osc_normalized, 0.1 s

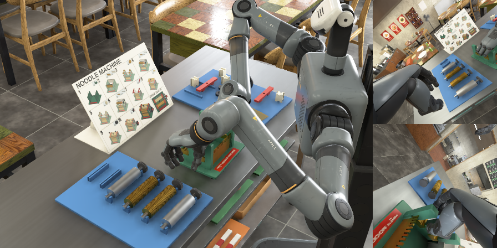R 444 5 116, 31 -13 -94, 46 89 3, 31, tips 17 23 123, 26 71 125, 6 71 125, -15 71 121. L 469 360 342, -1 0 -100, -87 50 1, 31, tips 17 -23 123, 26 -71 124, 6 -71 124, -15 -71 121. Base. Camera 376 1322 1172, 8 -80 -59, -100 -10 0

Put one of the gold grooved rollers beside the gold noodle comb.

[0.000, -0.006, 0.076, 0.000, 0.000, 0.000, 0.35, 0.000, 0.000, 0.000, 0.000, 0.000, 0.000, 0.000, 0.000, 0.000, 0.000, 0.000, 0.000, 0.030, -0.044, -0.070, 0.000, 0.000, 0.000, -0.01, 0.000, 0.000, 0.000, 0.000, 0.000, 0.000, 0.000, 0.000, 0.000, 0.000, 0.000, 0.000, 0.000, 0.000, 0.000]
